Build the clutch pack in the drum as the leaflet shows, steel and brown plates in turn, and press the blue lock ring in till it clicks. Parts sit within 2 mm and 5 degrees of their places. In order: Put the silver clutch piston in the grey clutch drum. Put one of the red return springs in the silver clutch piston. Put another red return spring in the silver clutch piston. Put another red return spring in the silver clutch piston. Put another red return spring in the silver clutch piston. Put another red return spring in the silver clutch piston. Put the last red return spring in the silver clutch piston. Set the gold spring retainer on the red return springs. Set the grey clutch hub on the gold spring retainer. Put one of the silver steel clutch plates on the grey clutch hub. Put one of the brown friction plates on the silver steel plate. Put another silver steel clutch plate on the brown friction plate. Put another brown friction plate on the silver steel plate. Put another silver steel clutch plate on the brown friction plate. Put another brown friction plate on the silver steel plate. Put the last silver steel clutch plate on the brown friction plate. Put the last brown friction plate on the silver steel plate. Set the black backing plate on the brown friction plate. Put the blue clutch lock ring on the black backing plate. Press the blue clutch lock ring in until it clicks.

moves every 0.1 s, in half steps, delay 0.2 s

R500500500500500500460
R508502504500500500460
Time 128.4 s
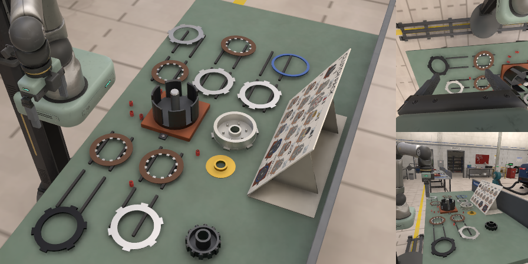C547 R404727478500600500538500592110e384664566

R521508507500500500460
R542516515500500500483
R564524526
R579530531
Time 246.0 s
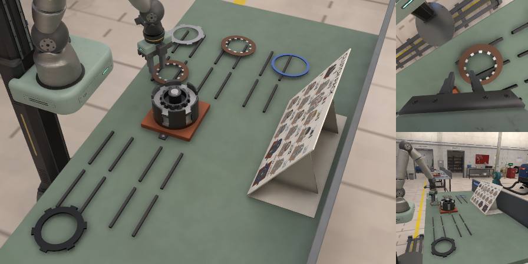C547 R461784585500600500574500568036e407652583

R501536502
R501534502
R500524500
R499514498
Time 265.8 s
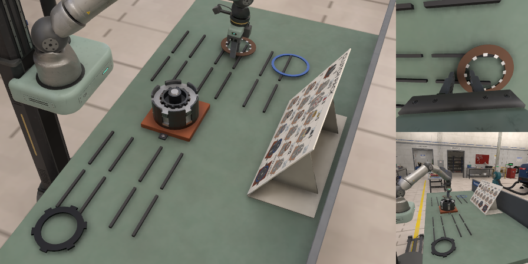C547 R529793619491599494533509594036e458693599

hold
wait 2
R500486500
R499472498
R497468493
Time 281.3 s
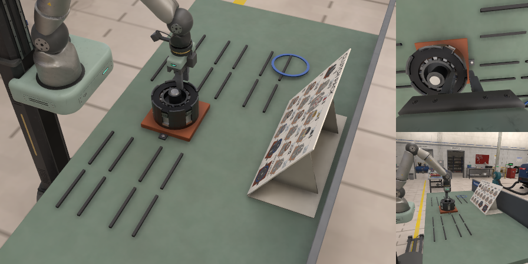C547 R484772554500600500539500592033e415656570

R500468500
R500482500
hold
R500498500
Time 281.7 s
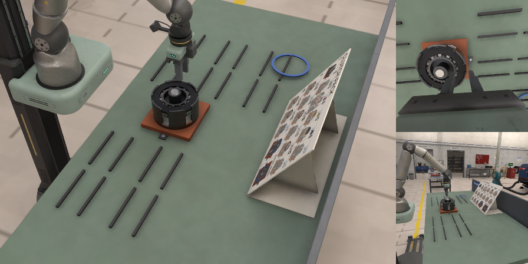C547 R484763554500600500539500592033e411654572

hold
hold
B500504500
B500514500
B500528500
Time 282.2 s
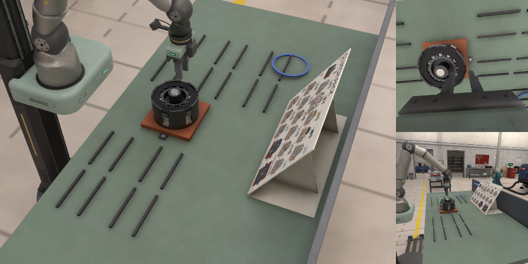C547 R484762554500600500539500592033e410654572

B501542500
B501551500
B500556500
B500557501
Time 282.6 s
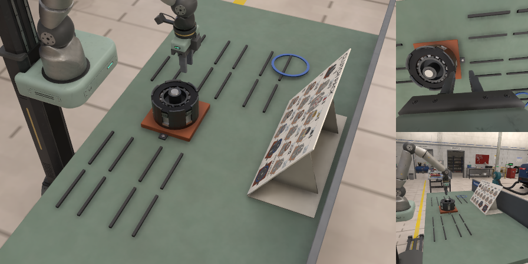C547 R488762564500600500539500592033e415654582

B501553501
B501545500
B500533500
B500519500
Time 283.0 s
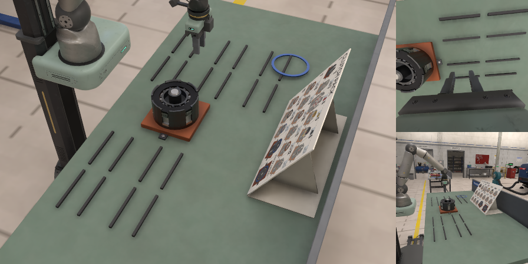C547 R498762587500600500539500592033e425654605

hold
hold
hold
hold
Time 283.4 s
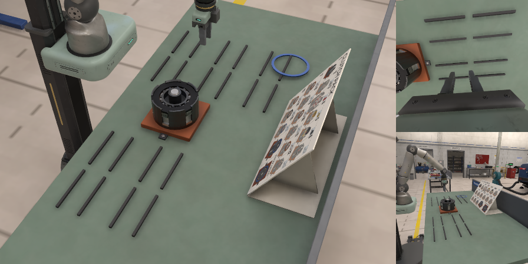C547 R502762596500600500539500592033e429654614

hold
hold
R516506497500500500489
R536512497
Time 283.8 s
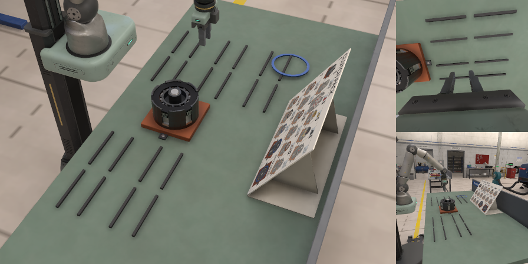C547 R502762596500600500539500592033e428654614

R563520493498500501500
R587526490
R599532490498500501500
R599532490497500503500
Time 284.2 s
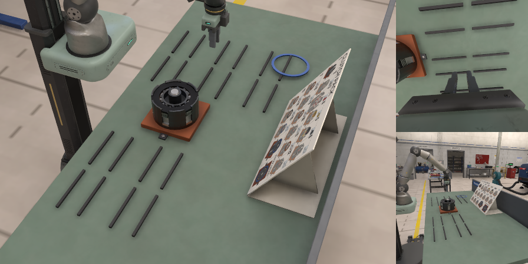C547 R512765594500600499539501592022e436657612

R599532490
R601532488497500500500
R601532488
R602532490497500500500
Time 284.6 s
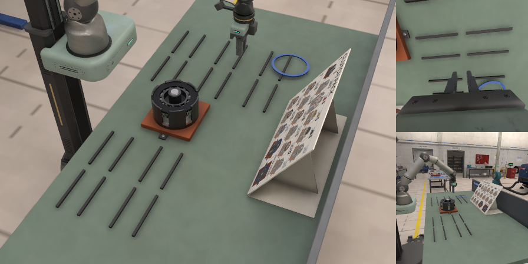C547 R532771592498600498539502592022e455669609

R601532488496500501500
R598532488
R582526491
R562520491499500498500
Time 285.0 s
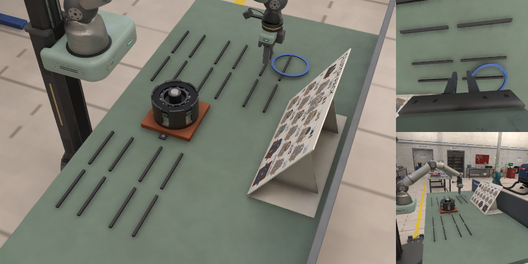C547 R557779590497600496539505592022e473688607

R539512494
R522506498
R509500498
hold
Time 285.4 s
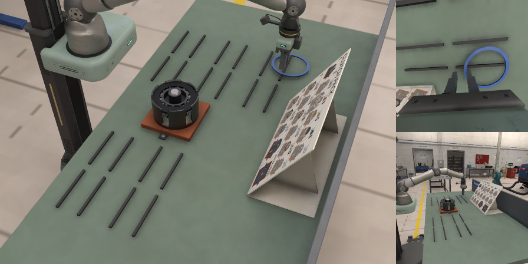C547 R569783588497600495539506592022e483707606

R500500500
hold
hold
R501510502
R504522502
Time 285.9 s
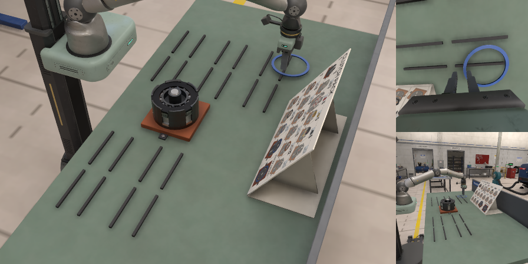C547 R570783588497600495539506592022e484708606

R508532504
R511538504501500502500
R507534502
R503526500
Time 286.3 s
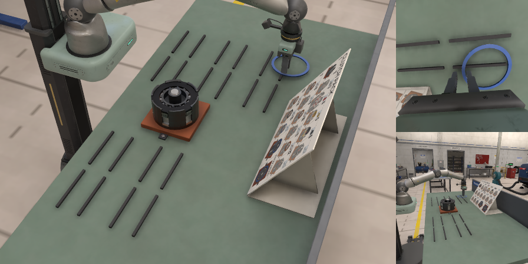C547 R571788588497600495539506592022e485711607

R500514500
R501508502
R500502500
R500502500
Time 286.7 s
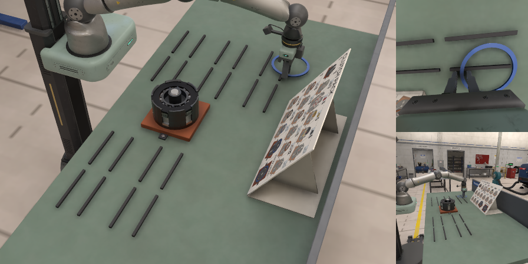C547 R572793589497600496539505592022e487716606

R500502500500500500478
hold
hold
hold
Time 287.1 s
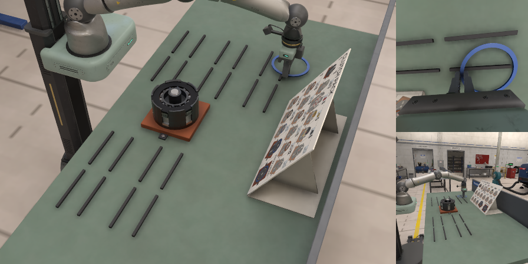C547 R572793589497600496539505592008e487716606

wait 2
R500488500
R497476497
R489472493
R479476486
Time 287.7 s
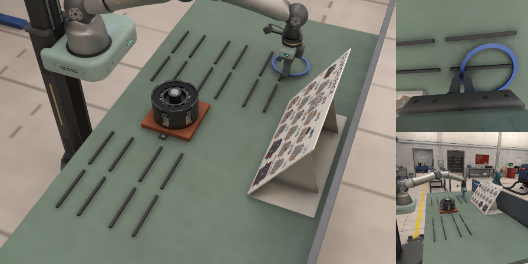C547 R572792589496600495539506592008e487716606

R462474474
R442474462502500499500
R428474452
R422474450
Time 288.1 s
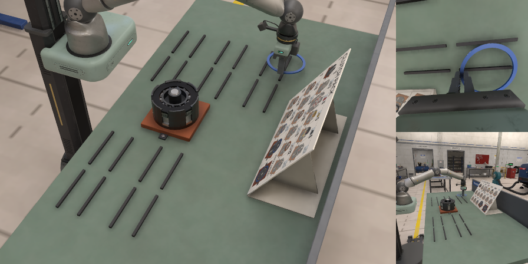C547 R565787584497600495539506592008e483706605

R419474450503500500500
R418474448
R419474447502500499500
R418474448
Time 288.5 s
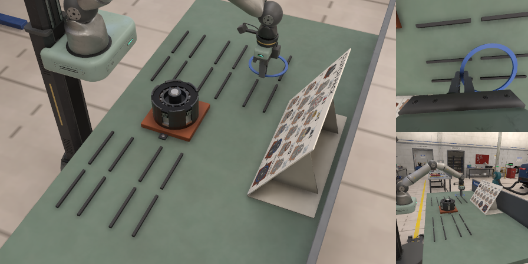C547 R547781573498600497539504592008e471688600

R418474448
R419474447503500500500
R419474447
R418474448502502499500
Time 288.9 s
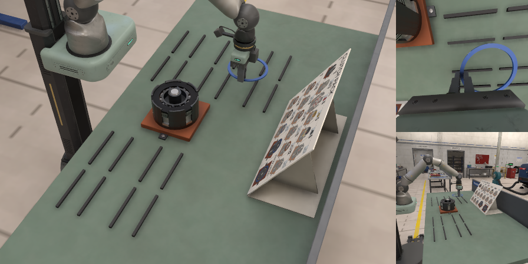C547 R529775562499600497539503592008e458675596

R418474448
R419474447
R419476447503500500500
R418476448
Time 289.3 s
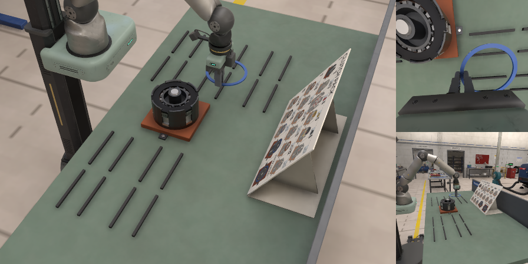C547 R510770550500600498540502592008e446667593

R416478447502500499500
R418484448
R416490447
R420496449503500500500
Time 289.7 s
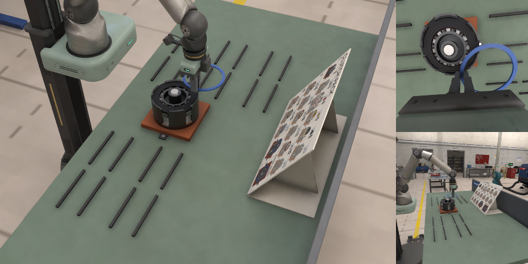C547 R492765538500600499539500592008e434662591

R434502456
R447506466
R465504479
R483502488
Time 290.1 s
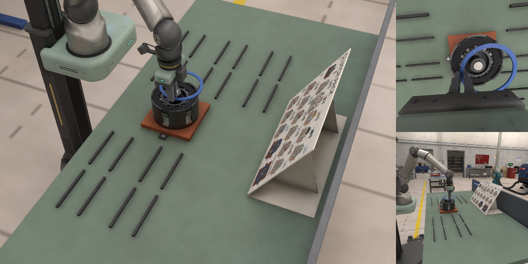C547 R476765528500600501539499592008e427660588

R493502495
hold
hold
hold
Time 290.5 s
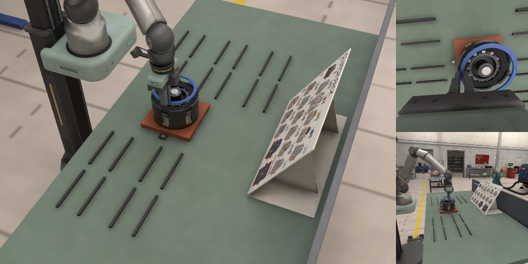C547 R472765525500600501539499592008e425659587

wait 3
R500508500
R500518500
R502522499502500499500
R500524500502498499500
R500520500
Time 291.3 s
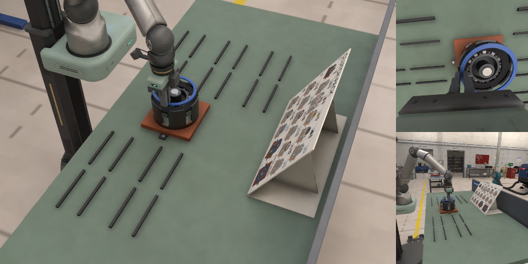C547 R472767525500600500539499592008e426660586

R501512502
R501506502
R500506500500500500510
R500504500500500500509
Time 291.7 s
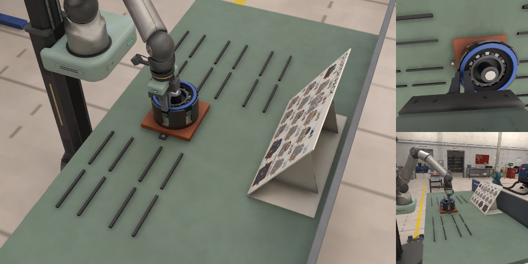C547 R472772525501600501539499592008e427661584

R500500500
hold
hold
hold
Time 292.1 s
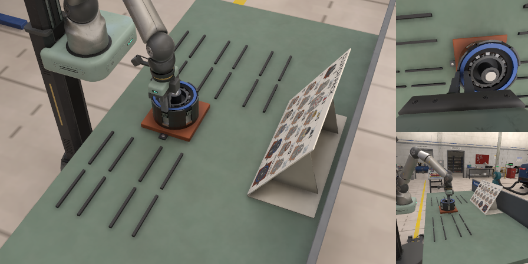C547 R472772525501600501538499592010e427661584

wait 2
R500484500
R501468502
R503464507
R508468519500500500540
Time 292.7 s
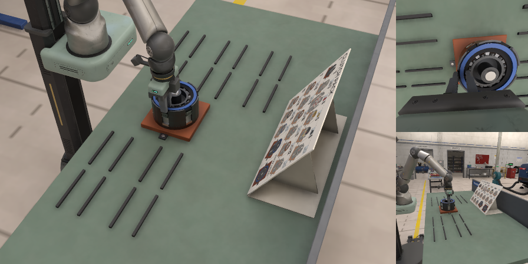C547 R472771525501600501538499592017e427661585

R518478545500500500540
R526490564498500501540
R525506557498500501540
R516520539500500500538
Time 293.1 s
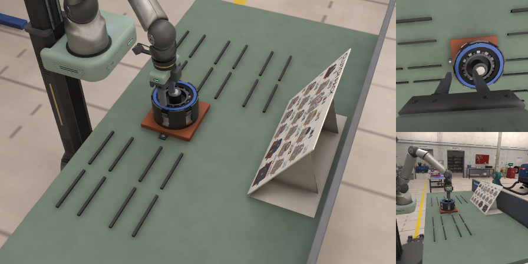C547 R474764530501600501539499592057e425658590

R508530519
R503530507
R500522500
R500514500
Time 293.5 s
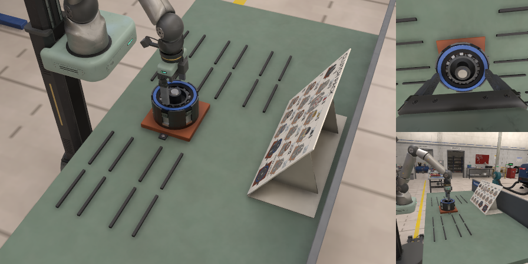C547 R478768540500600500539500592110e426657593

R500510500
R500510500
R500514500
R500518500
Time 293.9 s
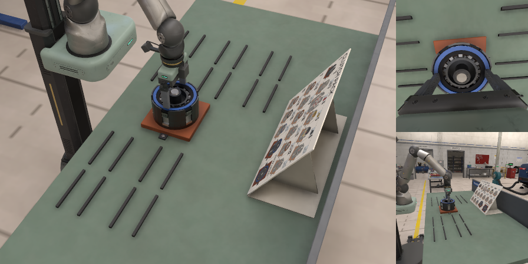C547 R478771540500600500539500592110e427658592

R500524500
R500528500
R500532500
R500532500
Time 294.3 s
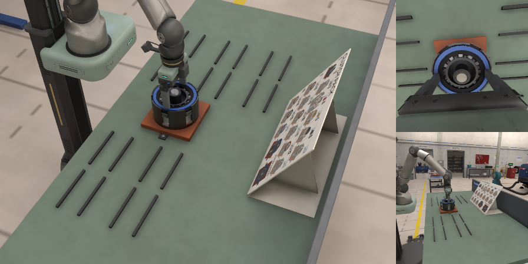C547 R478771540501600500539500592110e428658592

R500534500
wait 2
R500524500
R500510500
R500484500
R500454500
